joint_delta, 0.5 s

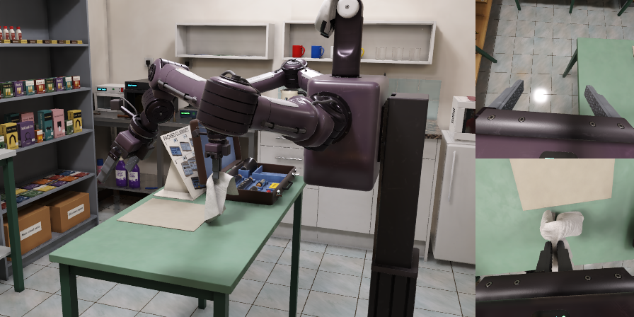R joints 110 43 -121 91 -73 14 -44, 525 -258 188, -1 0 -100, 0 -100 0, 8. L joints 125 70 -112 116 -70 -10 -46, 549 308 336, 57 0 -82, 0 -100 0, 104. Torso joints 799. Base. Camera -143 1285 650, 35 -91 -23, -93 -36 2

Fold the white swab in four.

R500499498490498502490498 B500500500
